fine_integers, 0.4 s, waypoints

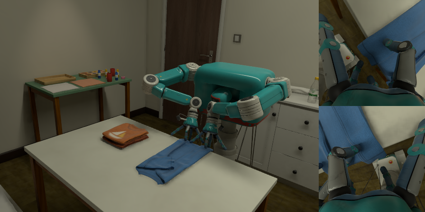R 330 -83 4, 47 15 -87, -83 -27 -49, 64, tips 0 -39 123, 96 0 108, 0 39 123, -90 0 114. L 332 48 8, 47 15 -87, 83 26 50, 64, tips 0 39 123, 95 0 110, 0 -39 123, -92 0 112. Base. Camera 1421 646 655, -71 -62 -33, -66 75 3
32969,-8288,365,-21854,15861,-4193,6401,0,-3874,12294,9646,0,10822,0,3867,12338,-9004,0,11379,33180,4760,820,16406,22367,6010,6415,0,3887,12323,9457,0,11004,0,-3868,12344,-9214,0,11209,0,0,0

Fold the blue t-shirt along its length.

32895,-8299,430,-21946,15929,-4089,5408,0,-3424,12293,9714,0,10850,0,3367,12338,-9604,0,10879,33138,4736,773,16507,22484,5849,5412,0,3437,12323,9637,0,10826,0,-3368,12344,-9595,0,10827,-16,0,0
